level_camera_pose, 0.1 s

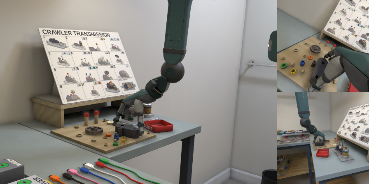R -22 296 1048, -19 96 -23, -78 0 63, 72, tips 15 -12 123, 15 105 124, 7 44 74. Base. Camera 336, 1 17 99, 100 -5 0
R494574512481596477422500563072t500500500i500500500m500500500 B500500500

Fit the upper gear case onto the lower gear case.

R494575512481596477422500563072
